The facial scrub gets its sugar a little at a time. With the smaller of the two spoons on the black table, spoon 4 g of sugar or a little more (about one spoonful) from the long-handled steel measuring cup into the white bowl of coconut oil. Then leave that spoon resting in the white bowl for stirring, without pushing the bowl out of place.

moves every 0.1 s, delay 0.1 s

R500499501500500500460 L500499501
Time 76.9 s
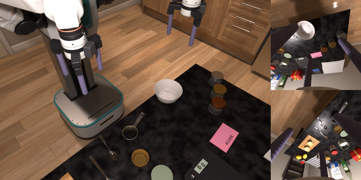C548 R458612363500600500573500569116e365541397 L551613429500600500573500569116e491532506

R500503500500502500460 L501499503
R502510498500505500460 L502499504
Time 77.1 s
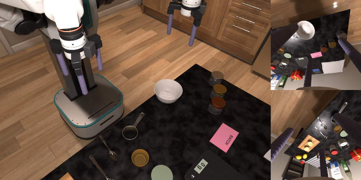C548 R458612363500600500574500568115e365541397 L552613430500600500573500568116e491532506

R504519494500510500460 L504498507
R506527491499515499460 L507498511
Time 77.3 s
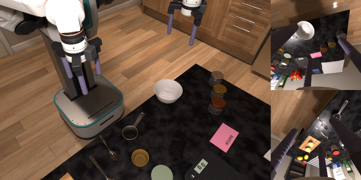C548 R459617362500600500578500562075e367542396 L552613431500600500573500569116e491532507

R507532489499517499460e513508492 L509498514
R507534489500517499468 L511497517
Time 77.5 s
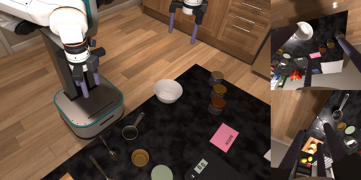C548 R461624359500600500586500551035e370543395 L555613434500600500573500568116e492531509

R506535488500518499500 L513496519
R507534489499518499500 L515496521
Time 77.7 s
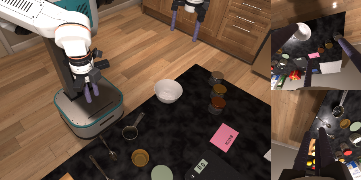C548 R462632356501600500592499539026e373545393 L557612437500600500573500568116e493531511

R507534489499518499500e519510493 L516496523
R507534489499518499500e518512491 L516496524
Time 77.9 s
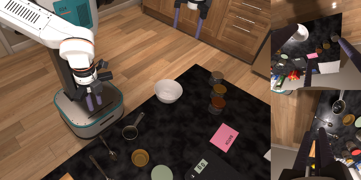C548 R464640353501600500597499525026e377546392 L561611443500600500573500569116e495530514

R507534488499517499500e520512492 L516496523
R507534488499517499500e521513493 L517496523
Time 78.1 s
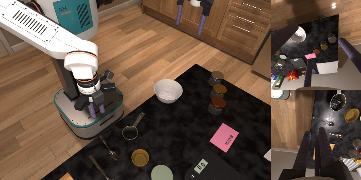C548 R466648351501600499599499512026e382549391 L565611448500600500573500569116e496530517

R507534488499518499500 L516496523
R507534488499518498500 L516496523
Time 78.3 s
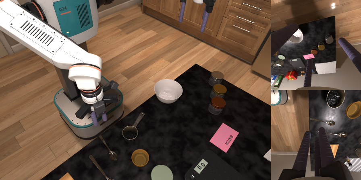C548 R468656348501600499600499498026e386552389 L569610453500600500573500568116e498530520

R507534488499518498500 L515496521
R506535489499518499500 L513496519
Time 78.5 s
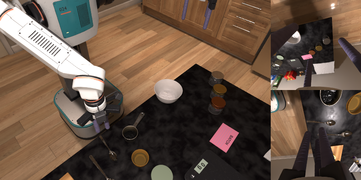C548 R470666344502600498598498480026e391555388 L573609458500600500573500568116e499530523

R506536490499517499500e522521493 L511496516
R505537491499515499500e520523492 L509497514
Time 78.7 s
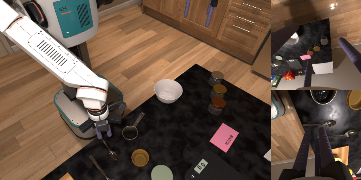C548 R471672342502600498596498471026e396559387 L575609461500600500573500569116e500530524

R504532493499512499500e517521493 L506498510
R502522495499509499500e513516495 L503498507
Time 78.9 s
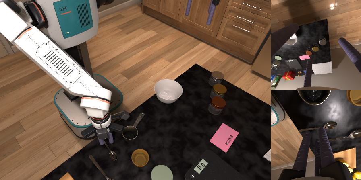C548 R472682340502600497592497460026e400563386 L577608463500600500573500568116e501531526

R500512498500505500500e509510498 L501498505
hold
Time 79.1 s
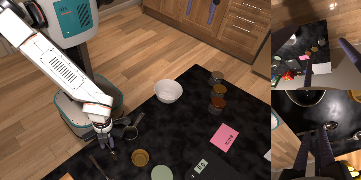C548 R472684340501600497590498457026e401565385 L577608464500600500573500568116e501531526

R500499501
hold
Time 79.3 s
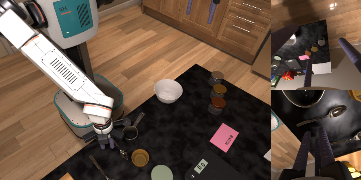C548 R472684340501600497590498457026e402565386 L577608464500600500573500569116e501530526

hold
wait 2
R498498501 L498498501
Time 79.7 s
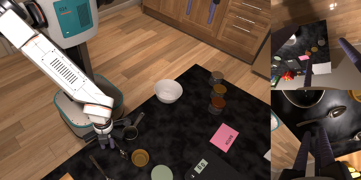C548 R473684340501600497590498457026e402565386 L577608464500600500573500569116e501531526

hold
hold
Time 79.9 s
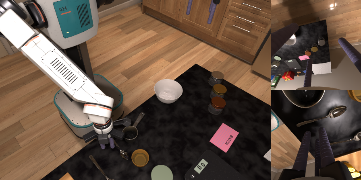C548 R472684340501600497590498457026e401565386 L577608464500600500573500569116e501530526

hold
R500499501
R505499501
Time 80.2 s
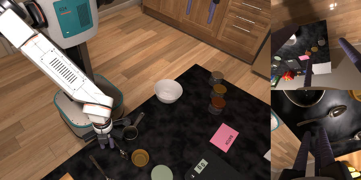C548 R472683340501600497590498457026e401565386 L577608464500600500573500569116e501530526

R511500502500499499500
R517501502499497499500
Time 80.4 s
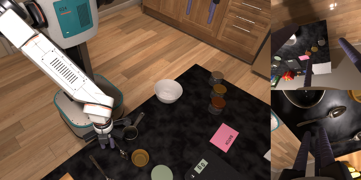C548 R474683340502600497590497458026e403566386 L577608464500600500573500569116e501530526

R521501501499497500500
R519500501500498500500
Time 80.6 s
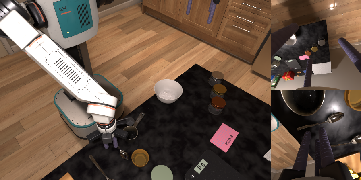C548 R478684341502600497592497460026e407568386 L577608464500600500573500569116e501530526

R513500502
R506500501500499499500
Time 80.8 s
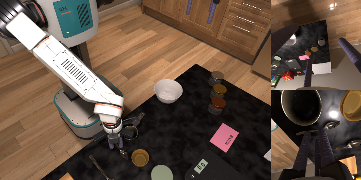C548 R483684341502600497592497461026e409569387 L577608464500600500573500569116e501530526

hold
hold
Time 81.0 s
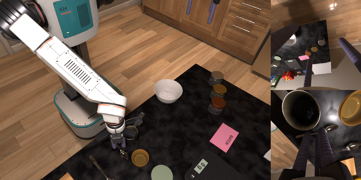C548 R484684341502600497592497462026e409570387 L577608464500600500573500568116e501530526

R499499501
hold
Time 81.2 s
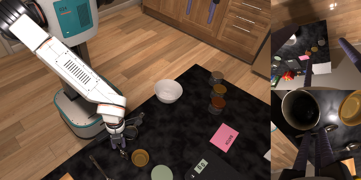C548 R483684341503600497592497462026e409570387 L577608464500600500573500569116e501530526

R499501500
R499503500
R499504500
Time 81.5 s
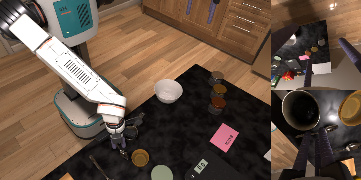C548 R483685341503600497592497462026e409570386 L577608464500600500573500569116e501530526

R499504500
R499504501
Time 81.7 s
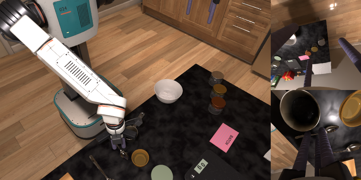C548 R484686341503600497592497462026e410571386 L577608464500600500573500569116e501530526

R499503501
R499503501
